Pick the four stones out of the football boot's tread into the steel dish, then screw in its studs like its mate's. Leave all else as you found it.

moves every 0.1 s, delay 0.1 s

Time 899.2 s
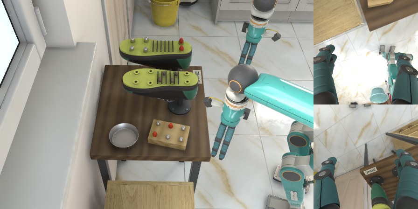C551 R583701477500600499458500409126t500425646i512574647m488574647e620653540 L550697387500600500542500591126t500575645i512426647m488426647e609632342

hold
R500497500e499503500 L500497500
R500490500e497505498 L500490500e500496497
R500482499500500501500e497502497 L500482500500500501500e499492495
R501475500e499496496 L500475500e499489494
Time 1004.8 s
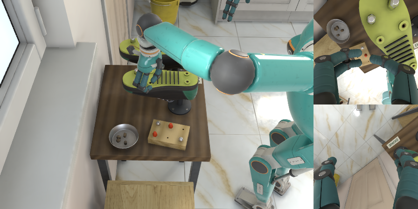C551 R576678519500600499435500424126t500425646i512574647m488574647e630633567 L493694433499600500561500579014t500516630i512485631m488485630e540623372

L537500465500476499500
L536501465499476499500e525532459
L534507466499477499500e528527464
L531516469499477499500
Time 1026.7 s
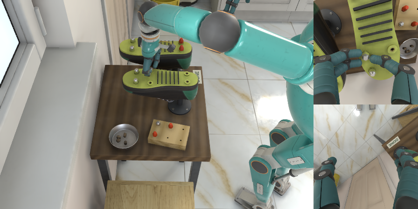C551 R576678519500600499435500424126t500425646i512574647m488574647e630633567 L494701459500600500472500404014t500516630i512485631m488485630e534616402

hold
L500500500500501500500t500496500i500504500m500504500
L499499500500503500500t500495500i500505500m500505500
L499499500500504500500t500495500i500505500
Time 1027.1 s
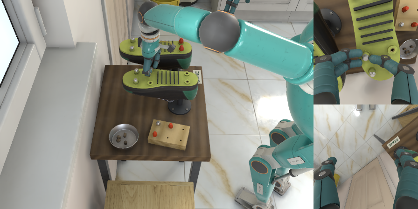C551 R576678519500600499435500424126t500425646i512574647m488574647e630633567 L494701459500600500472500404010t500514630i512487631m488487630e534616402

L500500500500507500500t500501499i500505500m500505500
L500501500500520500500t500502499i500505500m500505500
L500501500500535500500i500500499m500505500e498506495
L500501499500547500500t500498499i500501499m500500499
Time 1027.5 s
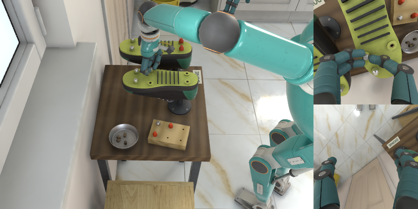C551 R576678519500600499435500424126t500425646i512574647m488574647e630633567 L493701459500600500451500413005t500515629i512491631m488493631e534616402

L499501499500553500500t500494497i500504497m500501498
L499500499500555500500t500496499i500503499m500501499
L499500500500556500500t500496498i500505498e498505497
L499500500500556500500t500496498m500503498
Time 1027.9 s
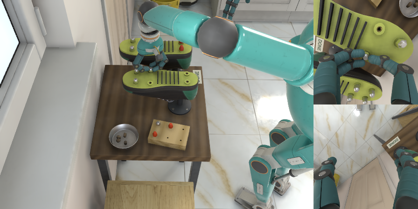C551 R576678519500600499435500424126t500425646i512574647m488574647e630633567 L493701459500600500404500472005t500513629i512490631m488492630e534619400

L499500500500556500500t500495498i500506497m500504498
L499500500500556500500i500507497e498506496
L499500500500555500500t500494497m500505497
L499501500500555500500
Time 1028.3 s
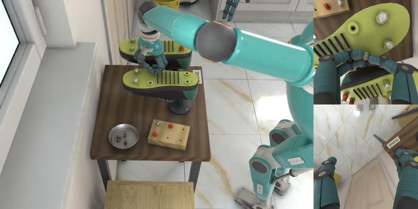C551 R576678519500600499435500424126t500425646i512574647m488574647e630633567 L493701459500600500415500552005t500513630i512490631m488492631e533621399

L499501500500556500500t500493496i500509496m500506497
L499500500500556500500e498506497
L499500500500557500500t500492495i500509495m500507496
L499501500500557500500
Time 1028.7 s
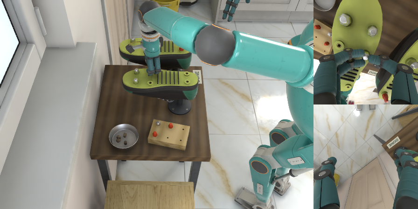C551 R576678519500600499435500424126t500425646i512574647m488574647e630633567 L494701459500600500480500598005t500513630i512490631m488492631e532623398

L499501500500556500500t500490494i500510494m500508495
L499501500500556499500
L499500500500556499500
L499500500500556500500
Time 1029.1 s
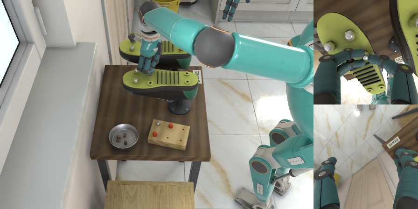C551 R576678519500600499435500424126t500425646i512574647m488574647e630633567 L494701459500600500560500580005t500513630i512490631m488492631e532623397

L499500501501556500500
L499500501501556499500
L499500501500556500500
L499500501500556500500
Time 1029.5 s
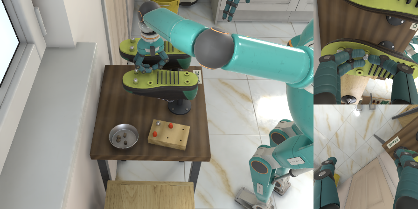C551 R576678519500600499435500424126t500425646i512574647m488574647e630633567 L494701459500600500599500511005t500513630i512490631m488492631e532624397

L499500501500555500500
L500500501500551500500
L500500501500543500500
L500500501500525500500
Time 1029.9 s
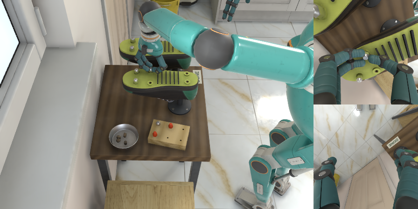C551 R576678519500600499435500424126t500425646i512574647m488574647e630633567 L494701458500600500579500438005t500513630i512490631m488492631e532624397

L500500501500509500500
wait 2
Lt500493496i500508496m500506497
L500500501500499500500t500497499i500503499m500502499
Lt500501500i500499500m500499500
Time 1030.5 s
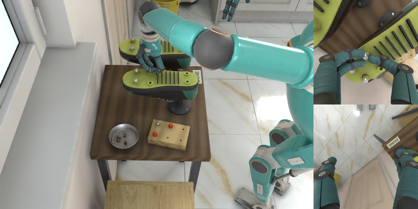C551 R576678519500600499435500424126t500425646i512574647m488574647e630633567 L494701459500600500569500427005t500513630i512490631m488492631e532624397

L500500501500498500500t500502500i500497500m500497500
L500500501500497500500t500504500i500496500m500496500
L500500500500494500500t500505500i500495500m500495500
L500499500500483500500t500502500m500496500
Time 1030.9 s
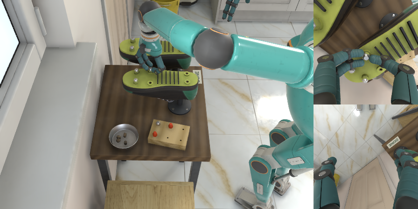C551 R576678519500600499435500424126t500425646i512574647m488574647e630633567 L494701459500600500571500430010t500516630i512487632m488490631e532624397

L500498499500471500500m500496500
L500498500500458500500t500499500
L500499500500449500500t500499500e500499501
L500500501500445500500i500500499
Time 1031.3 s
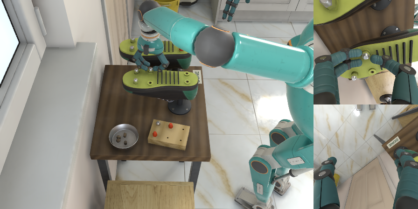C551 R576678519500600499435500424126t500425646i512574647m488574647e630633567 L494700459500600500596500472015t500517630i512485631m488485631e532623397

L500500500500444500500
L500499500500444500500
L500500500500444500500e501497501
L500501501500444501500
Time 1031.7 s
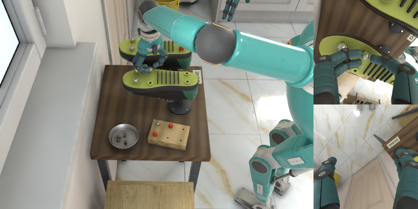C551 R576678519500600499435500424126t500425646i512574647m488574647e630633567 L494700459501600500585499552014t500517630i512485631m488485631e532622398

L499502500500446501500
L500502500500452500500
L500502500500462500500
L500502500500479500500e500501499
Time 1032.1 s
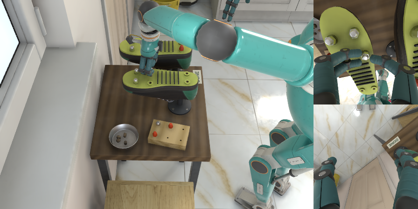C551 R576678519500600499435500424126t500425646i512574647m488574647e630633567 L493701459500600500528500596014t500517630i512485631m488485631e533620399

L500501500500493500500
hold
L499500500500500500500
L500500500
Lt500495500i500504500m500505500
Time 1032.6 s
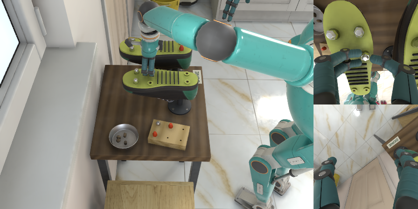C551 R576678519500600499435500424126t500425646i512574647m488574647e630633567 L493701459500600500516500599014t500517630i512485631m488485631e533620399

L500500500500501500500i500505500
L500500500500502500500t500495500i500505500m500506500
L500500500500504500500t500501500i500505500m500506500
L500500500500507500500t500501499i500505500m500506499
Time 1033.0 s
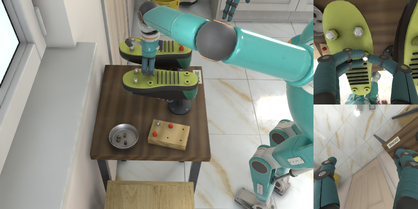C551 R576678519500600499435500424126t500425646i512574647m488574647e630633567 L493701459500600500518500598006t500513630i512490631m488489632e533620399

L500500500500518500500i500505500m500507499
L500500501500531500500t500498498i500501499m500503498
L500500501500543500500t500494497i500502498m500504497
L500500501500550500500t500490495i500505496m500506495
